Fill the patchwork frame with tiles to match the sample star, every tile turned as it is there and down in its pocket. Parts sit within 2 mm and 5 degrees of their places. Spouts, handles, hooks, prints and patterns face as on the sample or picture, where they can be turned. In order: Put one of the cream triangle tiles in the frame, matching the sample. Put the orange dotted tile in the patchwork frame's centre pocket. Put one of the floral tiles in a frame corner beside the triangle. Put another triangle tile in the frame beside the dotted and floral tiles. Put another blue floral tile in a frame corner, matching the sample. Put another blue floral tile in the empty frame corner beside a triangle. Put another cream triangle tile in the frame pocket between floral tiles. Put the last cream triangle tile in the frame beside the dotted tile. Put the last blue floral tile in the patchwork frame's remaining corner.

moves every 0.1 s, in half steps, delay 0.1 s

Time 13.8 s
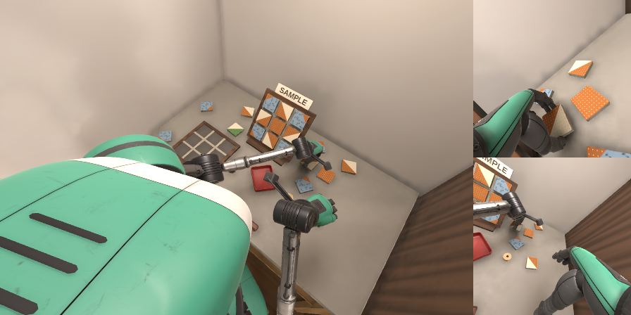C557 R546662305499600500587500550096t515488623i521606624m504606625r487607622l472604602e523670231 L575711382502600501430502429055t515490624i524420625m507419625r491460559l479460553e474661342

L498392499500502500500t501492499i499504500m499503499l500500501
L486392501500506500500t501488499i499506500m499505499r500499499l500500499
L467404502500510502500
L435440504500522502500t501489499r500499498l500499498
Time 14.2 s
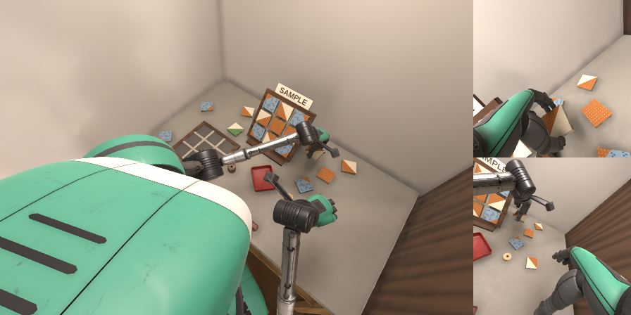C557 R547662305499600500587501550096t515488623i521606624m504606625r487607622l472604602e523670231 L573689382502600501428502431055t516489624i524420626m506419625r490459558l478459553e472659347

L404478505499532502500t500491499m500504499
L386500506499538502500t500492500r500499499
L384502506498540500500t500493500i500504500m500503500r500499500l501500500e373500530
L384502506498540500500t500494500m500502500r500500501l501501501
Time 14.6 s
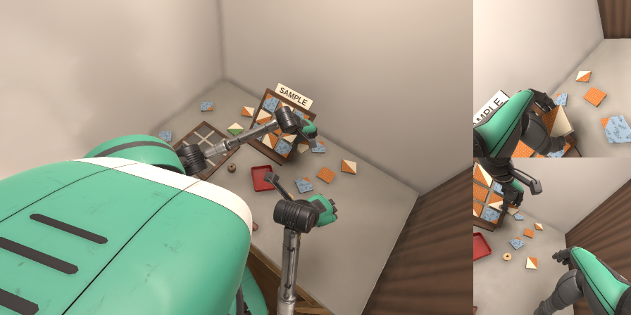C557 R546662305499600500587501550096t515488623i521606624m504606625r487607622l472604602e523670231 L553683383502600501414502449055t515490624i523420626m506420625r490458557l478458551e450661352

L386502506498540500500r500501502l501501502
L386504506499540502500t500492499i500504499
L384504506499538502500m500503499
L384502506500538500500t501492500e398470488
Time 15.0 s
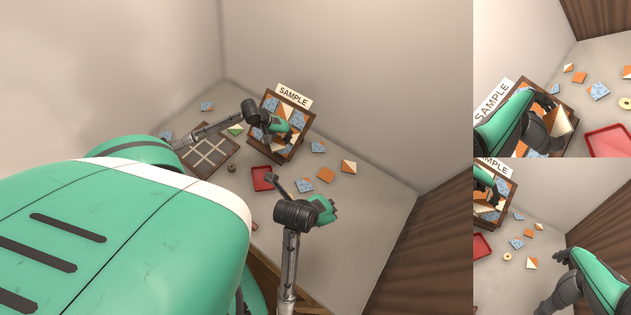C557 R546662305499600500587501550096t515488623i521606624m504606625r487607622l472604602e523670231 L530683385501600500403501475055t515490624i524420626m506419625r490458559l479459553e425656355

L386500506500540500500t501493500e410474477
L386502508498540500500t501492500e423478472
L385502510499538502500t500491500i499505500r500499499l500500499
L385504510499538502500t500490500m500504500l500499499
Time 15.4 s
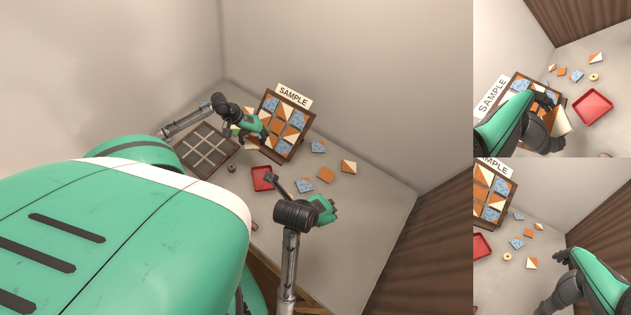C557 R546662305499600500587500550096t515488623i521606624m504606625r487607622l472604602e523670231 L506683386502600499400502503055t516490624i524420625m506419625r490458559l479459553e408651349

L385504508499538502500r500499498l500499499
L385504508498538500500t501489499i500506499l500499499
L385502508500538500500m500505499
L385504508500540500500l500500499
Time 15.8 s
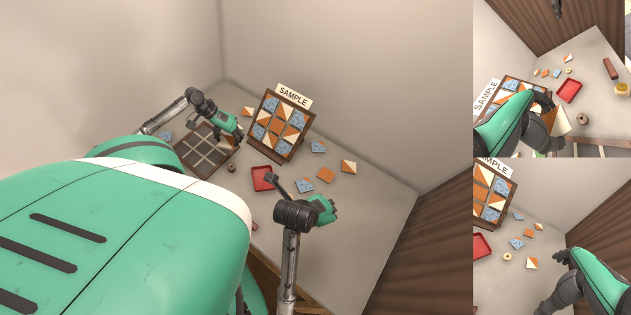C557 R546662305499600500587501550096t515488623i521606624m504606625r487607622l472604602e523670231 L482683387502600499405502530055t516489625i524420625m506419626r490457557l478458552e399649341

L385508508499540502500t500491499m500504499
L389524509499536502500t500492499i499505500
L399544509499534502500t500492500i499504500m500503500l501500501
L419570508499526502500t500492500r500500501
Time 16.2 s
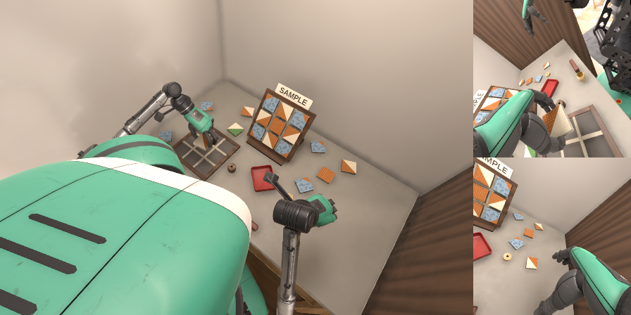C557 R546662305499600500587500550096t515488623i521606624m504606625r487607622l472604602e523670231 L459686388502600498417503555055t515490624i523420625m506420625r490457557l478458551e394646338

L444590506500518500500t500493500i500504500l501501501
L470594503500510500500m500503499l500501501
L488582501t501492500
L498560500
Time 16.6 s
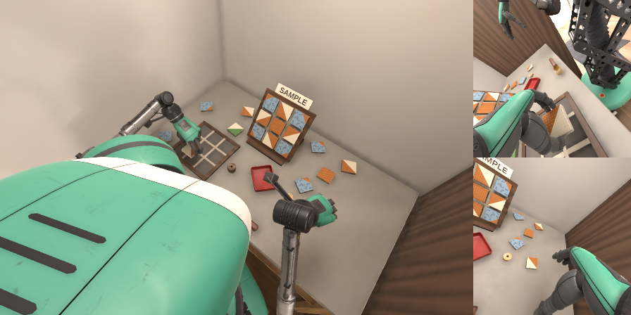C557 R546662305499600500587500550096t515488623i521606624m504606625r487607622l472604602e523670231 L449704389502600497424503565055t515490624i524420626m506419625r490457558l478459553e395648337

L500538500t501491499i500505499
L500518500t500489499i499506499m500504499l500499499
Lt500488499m500505499r499500499
L500500500t500489500
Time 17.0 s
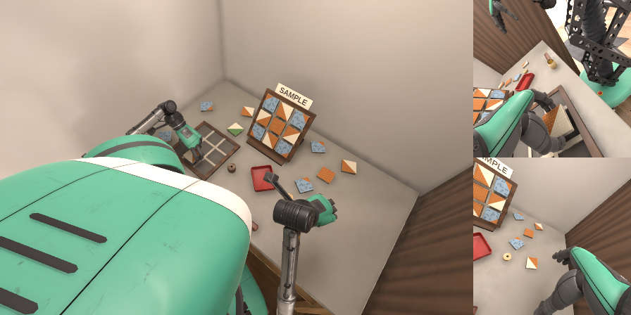C557 R546662305499600500587500550096t515488623i521606624m504606625r487607622l472604602e523670231 L449711389502600497424503565055t516490624i523420625m506420625r490457558l478459552e396649337

Lt501490500i500505500m500504500r500500499
Lt501492500m500503500
Lt501490499m500504499
Lt500489499i499506500m500505499
